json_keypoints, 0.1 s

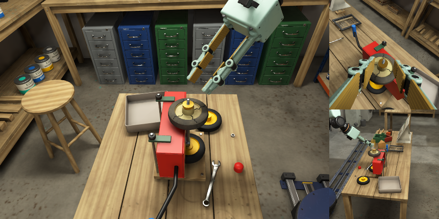R 730 -90 1076, 58 43 -69, 64 -76 6, 49. Base. Camera 764 428 1453, 11 -72 -69, -99 -9 -7
{"arm": {"points": [659.9, -141.6, 1158.9, 707.7, -63.2, 1074.2, 752.2, -115.9, 1078.7]}, "base": [0.0, 0.0, 0.000]}

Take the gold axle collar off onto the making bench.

{"arm": {"points": [677.9, -128.6, 1135.1, 728.6, -47.3, 1055.0, 770.8, -102.0, 1055.9]}, "base": [0.0, 0.2, 0.000]}
